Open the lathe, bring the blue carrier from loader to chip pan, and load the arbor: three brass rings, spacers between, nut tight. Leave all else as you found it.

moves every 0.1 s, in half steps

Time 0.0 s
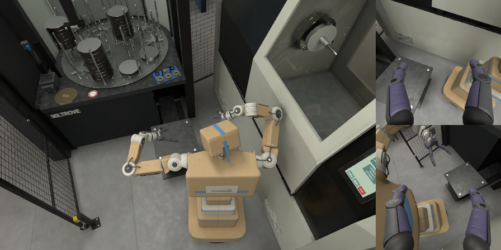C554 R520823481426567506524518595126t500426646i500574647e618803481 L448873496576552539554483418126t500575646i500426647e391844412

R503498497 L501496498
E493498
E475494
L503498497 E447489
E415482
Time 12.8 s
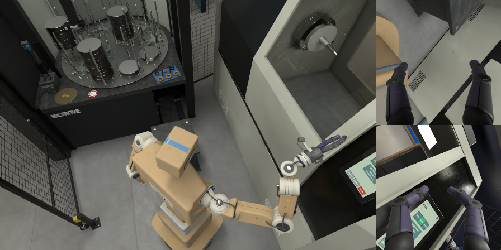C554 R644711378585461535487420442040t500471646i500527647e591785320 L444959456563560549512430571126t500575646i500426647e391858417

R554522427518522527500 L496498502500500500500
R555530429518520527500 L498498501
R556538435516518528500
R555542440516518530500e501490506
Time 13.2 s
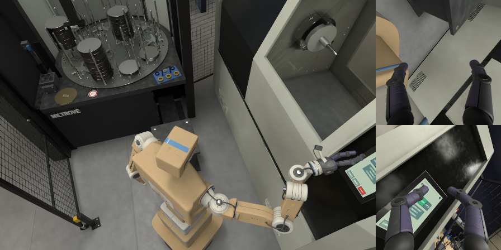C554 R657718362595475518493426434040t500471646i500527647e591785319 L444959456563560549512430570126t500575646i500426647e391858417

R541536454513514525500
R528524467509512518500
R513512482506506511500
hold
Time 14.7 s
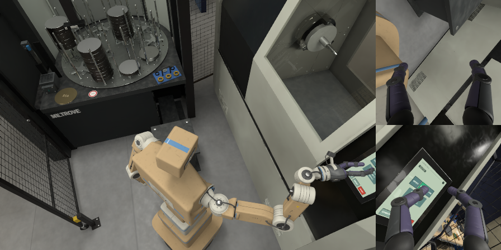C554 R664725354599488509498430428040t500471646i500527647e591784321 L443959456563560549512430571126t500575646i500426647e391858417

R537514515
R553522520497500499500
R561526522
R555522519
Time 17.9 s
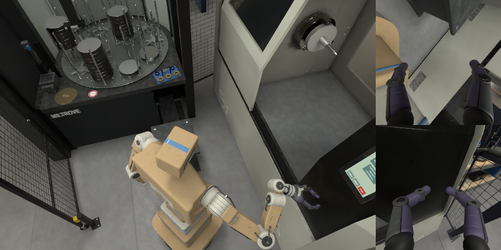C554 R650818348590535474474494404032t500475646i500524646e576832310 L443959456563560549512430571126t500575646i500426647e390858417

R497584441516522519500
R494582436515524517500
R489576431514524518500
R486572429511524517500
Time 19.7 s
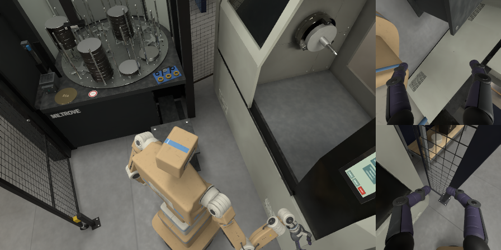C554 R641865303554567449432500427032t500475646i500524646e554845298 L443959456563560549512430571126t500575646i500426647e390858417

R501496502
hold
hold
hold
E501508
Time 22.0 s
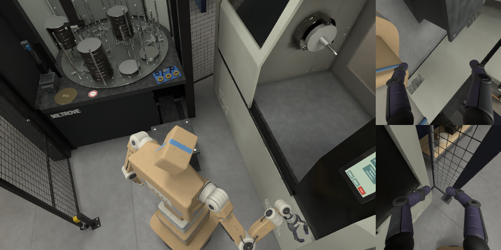C554 R641865316557567452436500423032t500475646i500524646e554844309 L435959458560560552508430571126t500575646i500426647e383858416

R498498501 B496532546
B496536551
B495541559
B494544563
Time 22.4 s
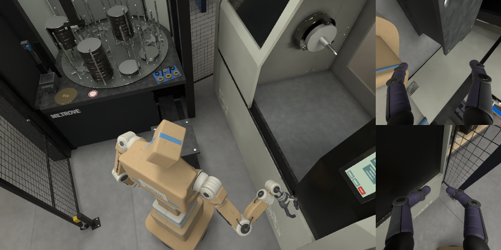C554 R636865355564567462449500414032t500475646i500524646e552844331 L410959461551560562496430571126t500575646i500426647e366858412

B494548569
B493552574
B492553576
B492556580
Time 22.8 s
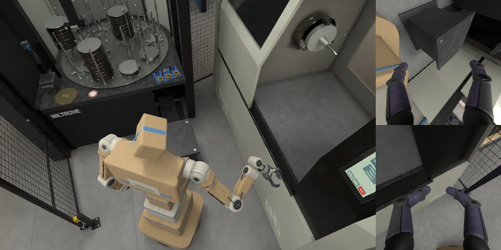C554 R623865396569567474465500406032t500475646i500524646e543844362 L381959460539560570483430570126t500575646i500426647e345858402

B492558584
B491558585
B491560586
B491561587
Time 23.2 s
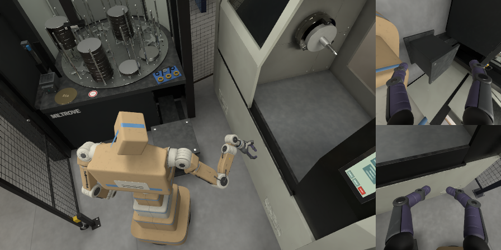C554 R591865453574567494492500400032t500475646i500524646e525844395 L340959448518560578465430562126t500575646i500426647e323858385

B491561588
B491560587
B491559585
B491557581
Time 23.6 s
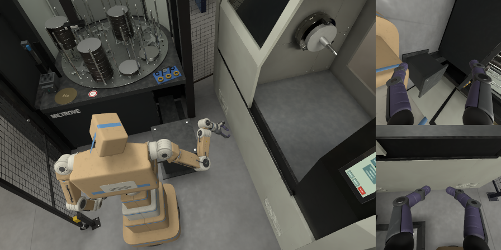C554 R553865491573567511514500401032t500475646i500524646e499844423 L310959431501560580452430553126t500575646i500426647e305858362

B492556579
B493552574
B493550571
B493547568
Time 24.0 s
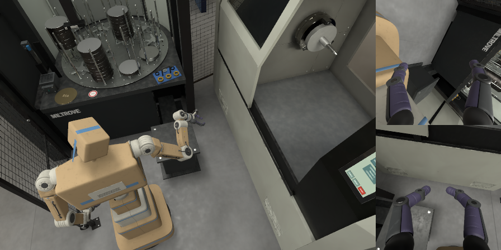C554 R502865523568567529539500408032t500475646i500524646e470844441 L281959404481560577440430540126t500575646i500426647e295858340

B494543562
B495539556
B496534549
B497529542
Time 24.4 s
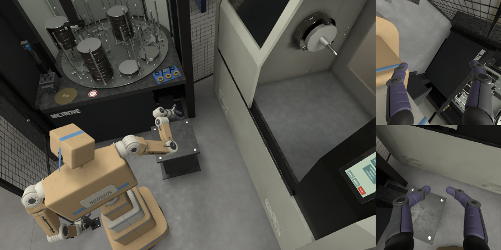C554 R464865536563567540554500416032t500475646i500524646e447844451 L267959382468560573435430529126t500575646i500426647e291858321

B497525535
B498520528
B499515521
B499509513
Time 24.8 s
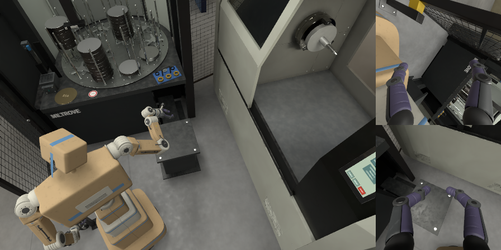C554 R444865540559567545561500421032t500475646i500524646e434844454 L260959370462560570432430523126t500575646i500426647e290858311

hold
hold
hold
hold
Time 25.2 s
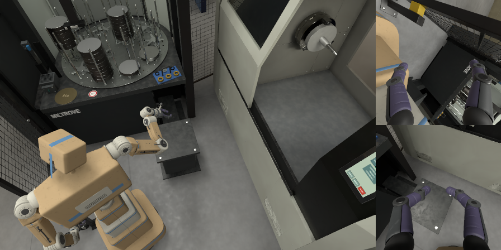C554 R442865541558567546562500421032t500475646i500524646e433845454 L260959368461560570432430522126t500575646i500426647e290858310

hold
hold
B503499500
B507497500
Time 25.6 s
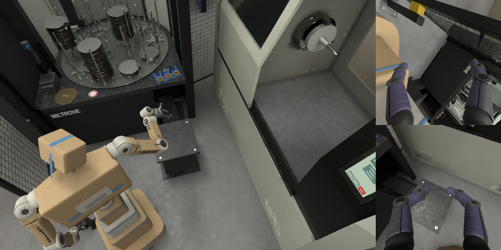C554 R442865541558567546562500421032t500475646i500524646e432845454 L260959369461560570432430522126t500575646i500426647e290858311

B512495499
B518492499
B524490499
B528488499
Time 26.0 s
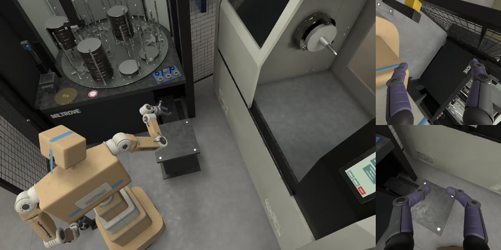C554 R440865548558567546561500421032t500475646i500524646e431845462 L258959376461560570432430523126t500575646i500426647e288858318

B533486499
B538484498
B543482498
B546481498
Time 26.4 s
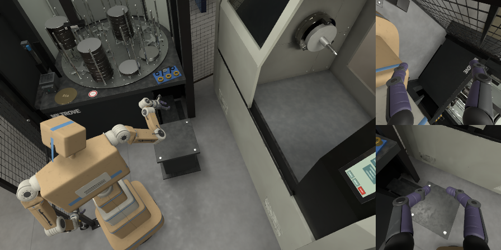C554 R437865562559567545561500421032t500475646i500524646e427845478 L254959390462560570432430523126t500575646i500426647e283858335

B549480498
B553478497
B555476497
B558475497
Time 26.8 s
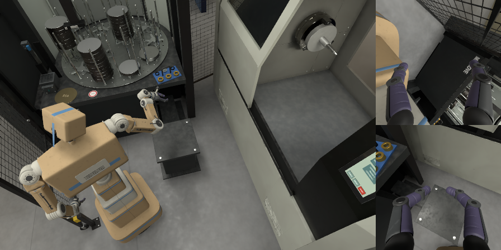C554 R432865586559567545560500420032t500475646i500524646e421845500 L247959416462560570432430523126t500575646i500426647e277858358

B559475498
B561474498
B561474497
B562474497
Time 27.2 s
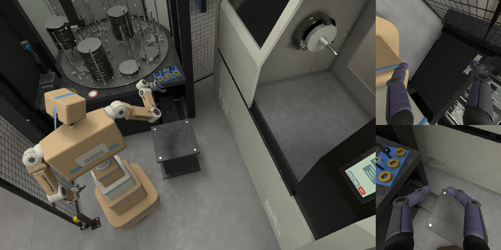C554 R426865612559567544560500420032t500475646i500524646e415845525 L241959444463560571433430524126t500575646i500426647e270858385

B562474497
B561475497
B559475497
B559475497
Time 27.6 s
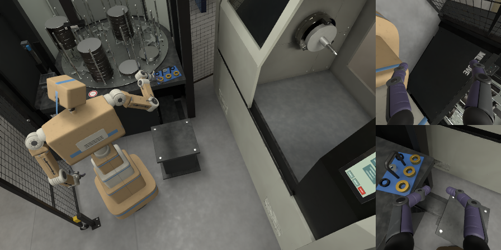C554 R421865638560567544559500419032t500475646i500524646e409845552 L234959471463560571433430525126t500575646i500426647e262858412

B556476498
B553478498
B550479498
B548480497
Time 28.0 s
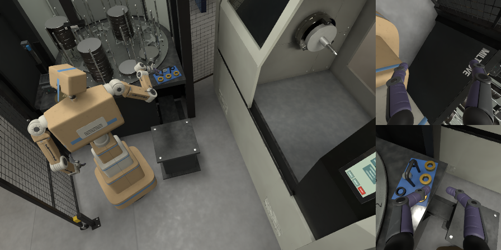C554 R417865661560567543559500419032t500475646i500524646e404845575 L229959496464560571433430525126t500575646i500426647e256858437

B543482498
B538484498
B534485498
B529488499
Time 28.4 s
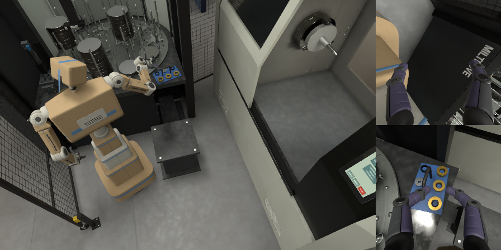C554 R414865678560567543558500419032t500475646i500524646e401845592 L224959514464560571433430525126t500575646i500426647e252858455

B524490499
B520492499
B514494499
B508496500
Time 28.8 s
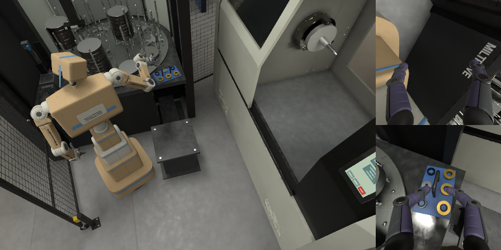C554 R412865687560567543558500418032t500475646i500524646e399845601 L222959523464560571433430526126t500575646i500426647e250858464

hold
hold
hold
hold
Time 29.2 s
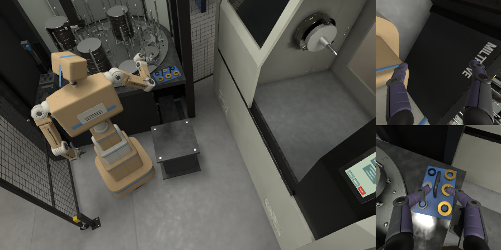C554 R412865688560567543558500418032t500475646i500524646e399844602 L222959524464560572433430526126t500575646i500426647e250858465

R501500502500502500500
R519510514498508504500
R536522529495514508500
R550534539495520510500
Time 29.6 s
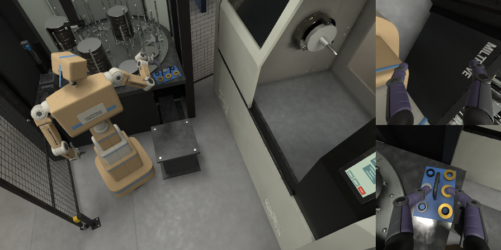C554 R415867690561569540555500416032t500475646i500524646e397845605 L222959524464560572433430526126t500575646i500426647e250858465

R551542541495522510500
R539546530495516508500
R520546516498508504500
R508546505
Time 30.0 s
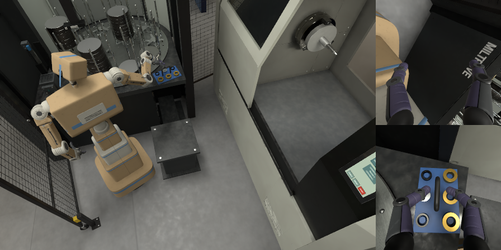C554 R424878697561574528543499410032t500475646i500524646e392843613 L222959524464560571433430526126t500575646i500426647e250858465

R502540499e487512499
R498524497
hold
R499498498
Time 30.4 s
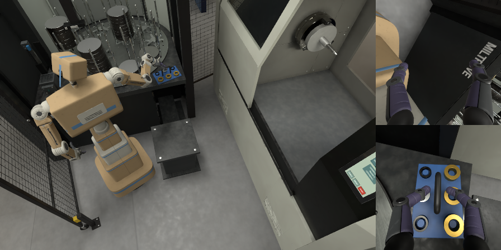C554 R424884697561574528543500410032t500475646i500524646e391845613 L222959524464560571433430526126t500575646i500426647e250858464

Rt500505500i500496500
hold
hold
Rt500505500i500496500
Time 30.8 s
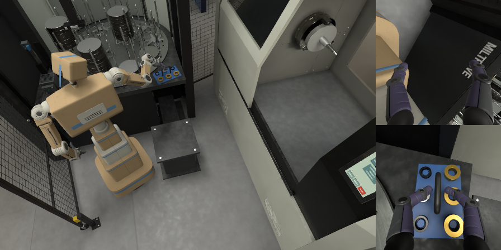C554 R424885698561574529543500410024t500480646i500521646e391845613 L222959524464560572433430526126t500575646i500426647e250858464

Ri500496500
Rt500504500
Rt500505500i500496500
Ri500496500
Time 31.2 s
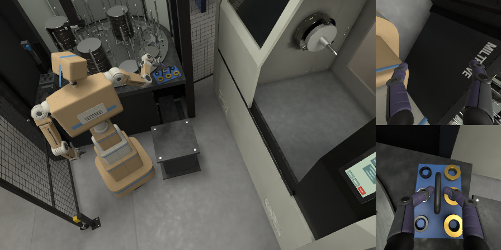C554 R424885698561574529543500410016t500485646i500517646e391845613 L222959524464560572433430526126t500575646i500426647e250858464

Rt500499500
Rt500499500i500496501
Ri500496501
Ri500496500
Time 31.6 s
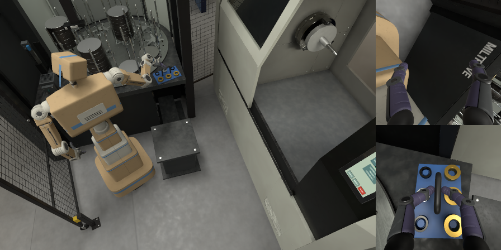C554 R424885698561574529543500410012t500484646i500512647e391845613 L222959524464560572433430526126t500575646i500426647e250858465

Ri500494500
Rt500507497i500490495
Rt500518492i500475487
Rt500521490i500472483
Ri500472484
Rt500520490i500471483
Ri500470482
Rt500521490
Rt500521489i500469481
Rt500522489i500468480
Rt500522488i500467479
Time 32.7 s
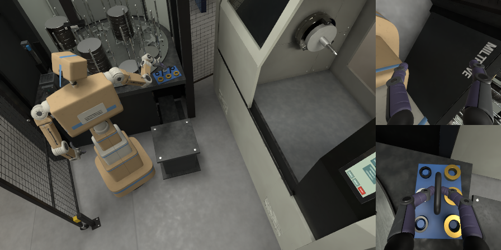C554 R424885698561574529543500410006t500487645i500510646e391845613 L222959524464560571433430526126t500575646i500426647e250858464

R496492498t500523488i500466478
R496490498
Rt500525486i500463475
Rt500528484i500460471
Rt500531481i500456466
hold
R496488498 L499496498
R496480498e493490504 L499488498e497490499
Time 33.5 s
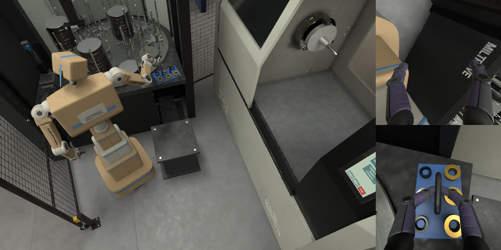C554 R424885698560574528543500410005t500488645i500510646e391845613 L222958524464560571433430526126t500575646i500426647e250858464

R496466498e489480505 L501478497e494478502
R497452499e490466507 L499466498e492466503
R496442498i500455464e491460508 L499456498e493458497
R495424496e495454508 L499446498e494452487
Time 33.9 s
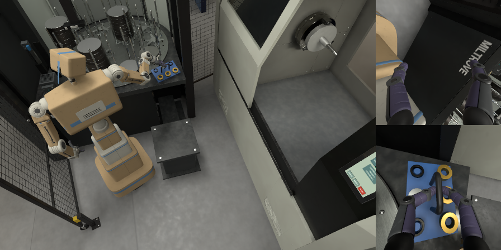C554 R424877698560575529543500410005t500490644i500511647e389839614 L222950524464560571433430526126t500575646i500426647e248852464

R497424495t500528483e498452508 L501448497e497452488
R497434495t500529482e497454509 L501452497e497456495
R497446495e494456509 L499456498e497460499
R496450498e493458507 L499460498e498462504
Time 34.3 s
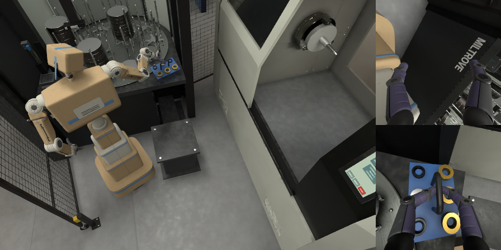C554 R424866698560575529543500410005t500490644i500511647e388830615 L222940524464560571433430526126t500575646i500426647e247842462

R498444497e493456507 L499458498e499460503
R497444495e494456506 L501456497e498458501
R497446495e494456506 L501458497e498460501
R497448495e493456507 L501458497e498460501
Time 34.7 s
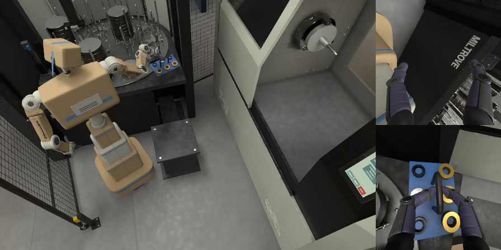C554 R424858698560574529543500410005t500490644i500511647e386821616 L222933524464560571433430526126t500575646i500426647e246834462

R498446497e494456509 L499458498e498460501
R498444497e492456510 L498456497e498458501
R497446495e491456508 L498458497e498460504
R497448495e491456508 L501460497e498460504
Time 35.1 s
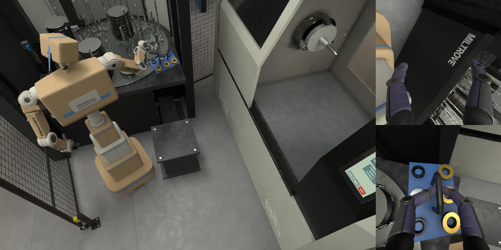C554 R424849698560575529543500410005t500490644i500511647e385813617 L222924524464560571433430526126t500575646i500426647e245825462

R497446495e490456511 L499458498e498460501
R498444497e489456512 L499456498e497458502
R495446496e484456513 L501458497e497460507
R495454496e479458511 L499466498e500464514
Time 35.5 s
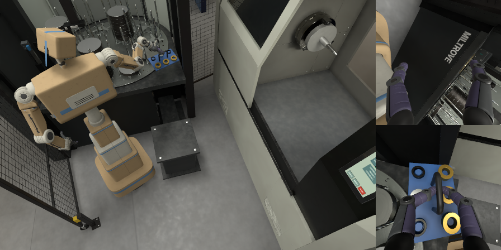C554 R424840698560574529543500410005t500490644i500511647e382804618 L223914524464560572433430526126t500575646i500426647e244816463

R497466495e475468514 L499476496e501474516
R497476495e473484513 L499488498e499488510
R497484495e483496511 Le499496503
Re496498505
